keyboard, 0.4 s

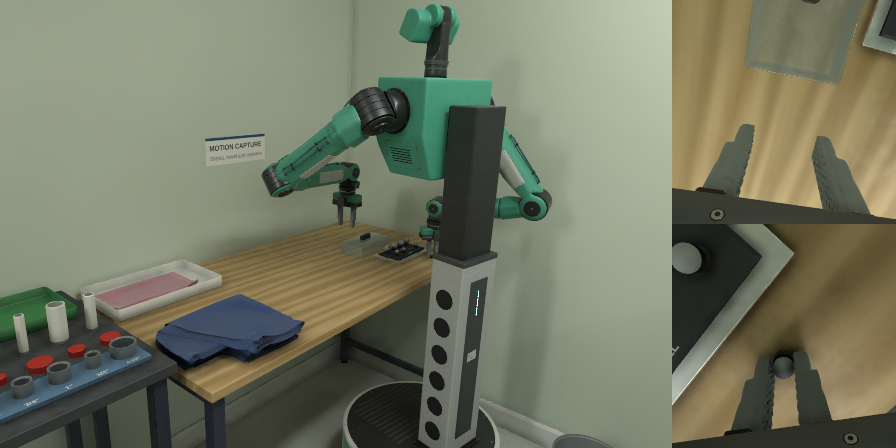R 411 684 1986, -1 100 10, 98 -1 18, 16. L 56 555 1960, 0 100 0, 81 0 -58, 47. Base. Camera 702, 1 27 96, 100 -3 0

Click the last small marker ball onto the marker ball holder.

R> r5 x16
